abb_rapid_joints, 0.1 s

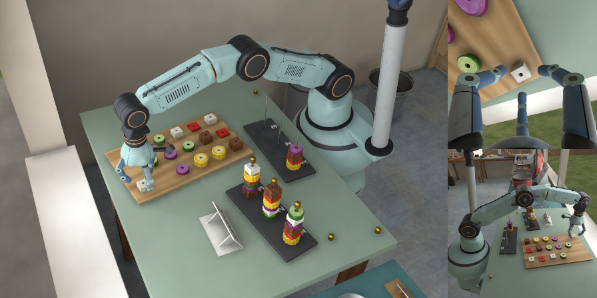R joints -6 46 48 -1 76 -32, 635 61 56, -1 0 -100, 79 61 -1, 60, tips 0 -38 146, 33 19 146, -33 19 146. Torso joints 191. Base. Camera 834 995 1054, -32 -65 -69, -90 43 2
MoveAbsJ [-5.5,46.3,48.0,-1.1,75.8,-31.7], vmax, fine, tool0;
g_MoveTo 60.2;
Set_thumb [0.0,-38.0,146.4];
Set_index [33.0,18.9,146.5];
Set_middle [-33.3,18.9,146.4];
Set_torso [191.4];
Set_base [0.0,0.0,0.0];

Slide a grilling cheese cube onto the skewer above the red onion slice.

MoveAbsJ [-5.5,46.8,50.0,-1.1,73.2,-31.7], vmax, fine, tool0;
g_MoveTo 36.6;
Set_thumb [0.0,-25.2,146.5];
Set_index [23.1,13.0,146.5];
Set_middle [-23.4,12.9,146.4];
Set_base [0.0,0.1,0.0];
